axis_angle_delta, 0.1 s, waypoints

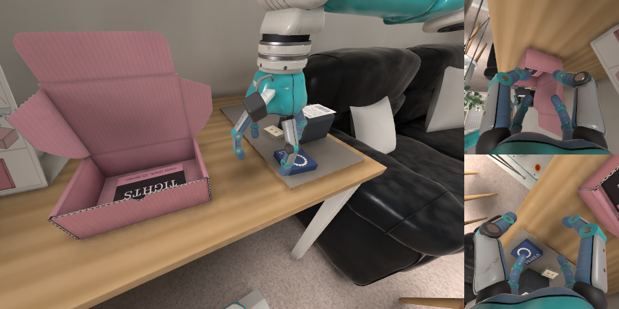R 326 -194 869, 0 -1 -100, 99 -14 0, 93, tips 0 -57 124, 49 0 123, 0 50 124, -49 0 123. L 389 259 906, 25 -60 -76, 46 76 -45, 50, tips 0 32 123, 31 0 123, 0 -32 123, -32 0 123. Base. Head -26 39. Camera 153 -38 1036, 69 -34 -63, -44 -90 0

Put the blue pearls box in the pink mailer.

right position: 0.4 -7.3 -2.6; rotation: -0.18 -0.13 0.98 2.8; gripper: 9.5; thumb: 0.0 0.2 0.0; index: 0.5 0.0 0.0; middle: 0.0 0.5 0.0; ring: -0.5 0.0 0.0
left position: 0.1 0.0 0.0; rotation: -0.26 -0.34 -0.90 0.8; gripper: 5.0; thumb: 0.0 0.0 0.0; index: 0.1 0.0 0.0; middle: 0.0 0.0 0.0; ring: 0.0 0.0 0.0
base: 0.0 0.0 0.0
head: 0.1 0.0
